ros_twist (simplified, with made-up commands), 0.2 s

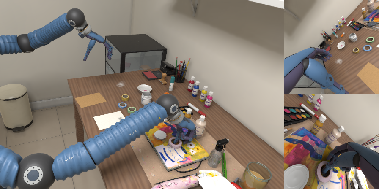R 1070 -424 791, 0 0 -100, 98 -21 0, 28, tips 15 20 144, 24 63 142, 6 63 142, -9 31 70. L 855 128 976, 0 0 -100, -100 0 0, 116, tips 15 27 139, 23 -111 142, 6 -111 142, -10 -112 137. Camera 561 -952 1453, 41 74 -53, 90 -43 10

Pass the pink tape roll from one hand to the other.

right_twist: {linear: {x: 0.000, y: 0.000, z: 0.000}, angular: {x: 0.00, y: 0.00, z: 0.00}}
right_gripper: {position: 0.020}
right_thumb: {thumb_x: 0.000, thumb_y: 0.025, thumb_z: 0.002}
right_index: {index_x: 0.000, index_y: -0.025, index_z: 0.000}
right_middle: {middle_x: 0.000, middle_y: -0.029, middle_z: -0.001}
right_ring: {ring_x: 0.000, ring_y: 0.000, ring_z: 0.000}
left_twist: {linear: {x: 0.000, y: 0.000, z: 0.000}, angular: {x: 0.00, y: 0.00, z: 0.00}}
left_gripper: {position: 0.116}
left_thumb: {thumb_x: 0.000, thumb_y: 0.000, thumb_z: 0.000}
left_index: {index_x: 0.000, index_y: 0.000, index_z: 0.000}
left_middle: {middle_x: 0.000, middle_y: 0.000, middle_z: 0.000}
left_ring: {ring_x: 0.000, ring_y: 0.000, ring_z: 0.000}
